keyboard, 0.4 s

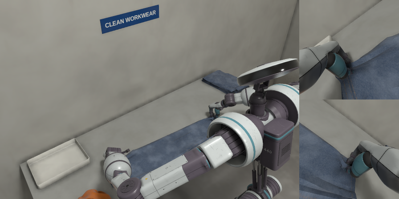R 469 1343 1593, 0 100 -1, -60 1 80, 0, tips 23 41 153, 30 62 154, 8 62 153. L -315 1342 1120, 0 100 0, 60 0 -80, 3, tips 22 -37 153, 30 -60 154, 9 -62 154. Base. Camera 2176, -3 58 81, 100 4 0

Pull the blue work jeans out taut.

R> r2 z61 thumb -1 -34 5 index 0 36 2 middle -1 28 1 L> r2 z53 thumb -2 31 5 index 0 -34 2 middle -2 -30 1
